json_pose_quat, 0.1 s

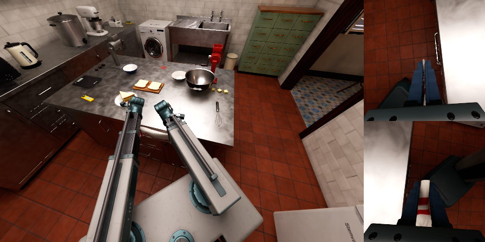R 383 -229 25, -39 -25 -89, -71 69 12, 18. L 637 24 26, 25 39 -89, 69 -71 -11, 3. Camera 27 -37 693, 54 -31 -78, -49 -87 0
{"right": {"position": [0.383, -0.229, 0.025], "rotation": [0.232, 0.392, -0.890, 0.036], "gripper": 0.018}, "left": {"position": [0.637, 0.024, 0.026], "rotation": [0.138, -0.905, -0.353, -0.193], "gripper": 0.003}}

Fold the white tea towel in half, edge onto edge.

{"right": {"position": [0.401, -0.247, 0.025], "gripper": 0.000}, "left": {"position": [0.656, 0.005, 0.025], "rotation": [0.140, -0.905, -0.353, -0.194], "gripper": 0.000}}
